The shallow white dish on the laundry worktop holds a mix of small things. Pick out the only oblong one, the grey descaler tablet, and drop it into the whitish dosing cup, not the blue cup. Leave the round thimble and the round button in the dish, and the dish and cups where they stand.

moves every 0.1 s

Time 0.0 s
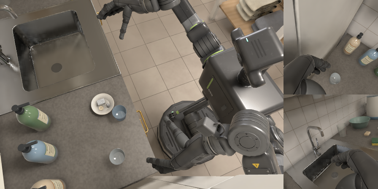C567 R475641377442564450431492572096t515488623i521606624m504606625r487607622l472604602e531654448 L514633273444565550535464586096t515512623i521394624m504394625r487393622l472396602e587636216

R501499499 L501499499
Rm500498500
Ri498500500m500481499r500489501l500498501
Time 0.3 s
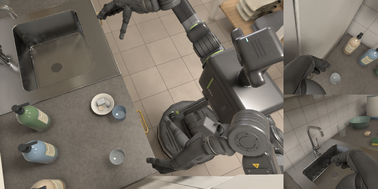C567 R475641376442564450431493572096t515488623i521606624m504605625r487606622l472604602e531654448 L514633273444565550535464586096t515512623i521394624m504394625r487393622l472396602e587636216

Ri496500500m500456485r500458494l502476507
Ri495500500m502445462r502437467l506446496
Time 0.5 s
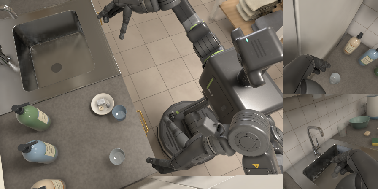C567 R475641376442564450431493572085t515488623i518605624m504572617r487576620l473589608e531654448 L514633273444565550535464586096t515512623i521394624m504394625r487393622l472396602e587636216

Rm502459456r503450448l507439468
Ri498500500m502483469l505462455
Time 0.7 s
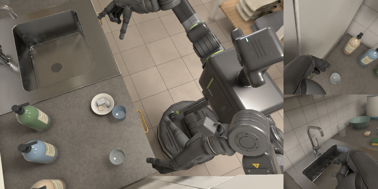C567 R475641376442564450431493572071t515488623i516604624m506545585r490540580l478541586e531654448 L514633273444565550535464586096t515512623i521394624m504394625r487393622l472396602e587636216

Rl501489465
Rm500499494l500500486
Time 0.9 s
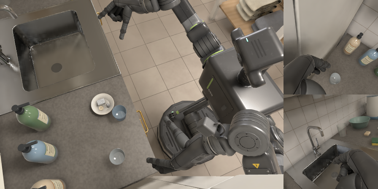C567 R475641376442564450431493572071t515488623i515605624m506544578r490540571l478538564e531654448 L514633273444565550535464586096t515512623i521394624m504394625r487393622l472396602e587636216

Ri500499500m500500496r500500495l500501494
R498504496501497500500t500506501i500494501
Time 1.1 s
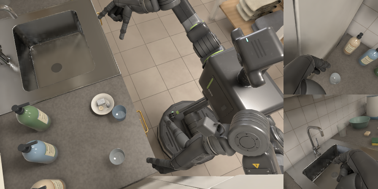C567 R475641376442564450431492572071t515488623i515605624m506543576r490540569l478538562e531654448 L514633273444565550535464586096t515512623i521394624m504394625r487393622l472396602e587636216

R494513490503492500500t500511501i500489501
R490524485505486499500t500512501i500486501
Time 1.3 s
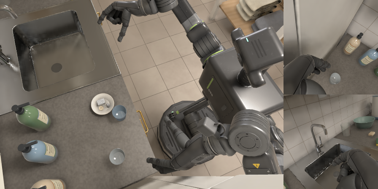C567 R474645374446566448426491566058t515496624i516596625m506544575r490540566l478539560e531655448 L514633272443565550535464586096t515512623i521394624m504394625r487393622l472396602e587636216

R487531483506482498500t500513500i500486500
R485535482507480498500t500513500i500487500
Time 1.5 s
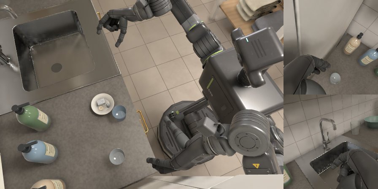C567 R471652370454569444417489555046t515504624i516587625m506544575r490540566l478539560e531659449 L514633272444565550535464586096t515512623i521394624m504394625r487393622l472396602e587636216

R485536482507479499500t500513500i500488500
R486536482507479499500t500506500i500495500
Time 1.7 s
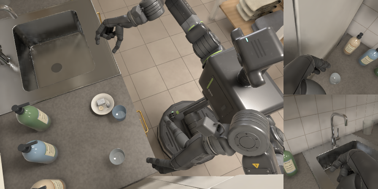C567 R468659366463573442410488542035t515511624i516579625m506544575r490540566l478539560e531663450 L514633273444565550535464586096t515512623i521394624m504394625r487393622l472396602e587636216

R486537483507479499500t500504500i500496500
R487537483507479499500t500503500
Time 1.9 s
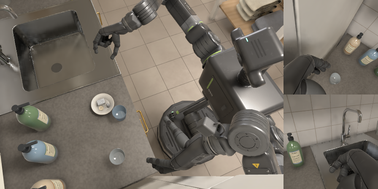C567 R465667363472576441405487528033t515513624i516578625m506544575r490540566l478539560e531665451 L514633273444565550535464586096t515512623i521394624m504394625r487393622l472396602e587636216

R487538482507479498500
R487538482507479498500t500499500
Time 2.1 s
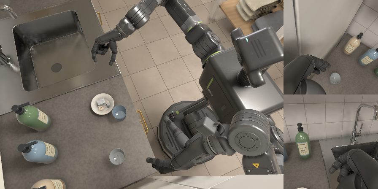C567 R464673360480578441402487516031t515514624i516577625m506544575r490540566l478539560e531667451 L514633273444565550535464586096t515512623i521394624m504394625r487393622l472396602e587636216

R487538481507479499500t500505500i500493500m500500499r500501499l500500499e493500495
R488538480507479499500t500502500i500499500
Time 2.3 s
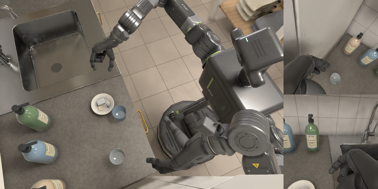C567 R461682357490582443401488501030t515514624i516576625m506544574r490540566l478539560e529668450 L514633273444565550535464586096t515512623i521394624m504394625r487393622l472396602e587636216

R490536479506480499500t500506500i500496500
R491536479506481499500t499500500i500503500l501500500
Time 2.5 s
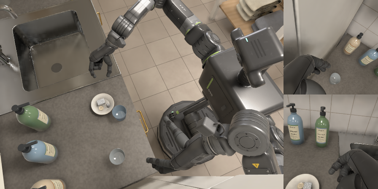C567 R459689353499584446402489486026t515517624i516574625m506544574r490541565l478539559e526667448 L514633273444565550535464586096t515512623i521394624m504394625r487393622l472396602e587636216

R492533480506482499500t500499500m500500501r500500501
R494528482505485499500i499503500
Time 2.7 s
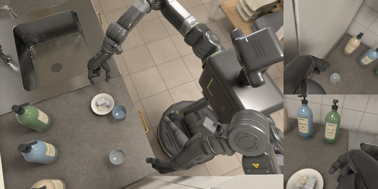C567 R457697349506587450404491473027t515517624i516576625m506544574r490541566l479539559e522667445 L514633273444565550535464586096t515512623i521394624m504394625r487393622l472396602e587636216

R497522485504490499500
R499513490502495500500
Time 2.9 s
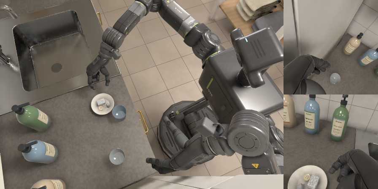C567 R456703345511588454407493464028t515517624i515577625m506544575r490541566l479539559e519667442 L514633272444565550535464586096t515512623i521394624m504394625r487393622l472396602e587636216

R500504495
hold
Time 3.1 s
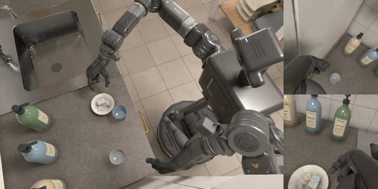C567 R456704345511588454407493463028t515516624i515577625m506544575r490541566l479539559e518667441 L514633272444565550535464586096t515512623i521394624m504394625r487393622l472396602e587636216

L502499500
R502499500
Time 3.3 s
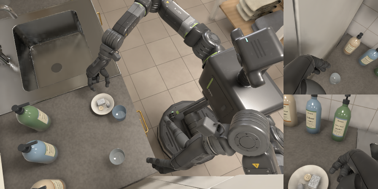C567 R456703345511588454407493464028t515516624i515577625m506544575r490541566l479539559e518667441 L514633273444565550535464586096t515512623i521394624m504394625r487393622l472396602e587636216

R501500498
R500504492
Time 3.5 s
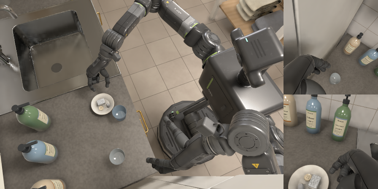C567 R456704344511588454407493464028t515516624i515577625m506544575r490541566l479539559e518667441 L514633273444565550535464586096t515512623i521394624m504394625r487393622l472396602e587636216

R499508484
R499512479e487496486
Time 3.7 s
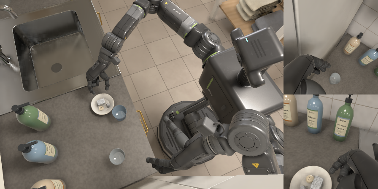C567 R456706340511588454407493464028t515516624i515577625m506544575r490541566l479539559e516667439 L514633273444565550535464586096t515512623i521394624m504394625r487393622l472396602e587636216

R498514478e487496485
R498515482500499500500e490498488
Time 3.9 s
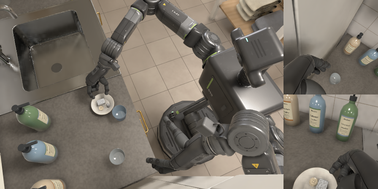C567 R455709336512588454407493463028t515516624i515577625m506544575r490541566l479539559e514666436 L514633272444565550535464586096t515512623i521394624m504394625r487393622l472396602e587636216

R499517487
R500515493
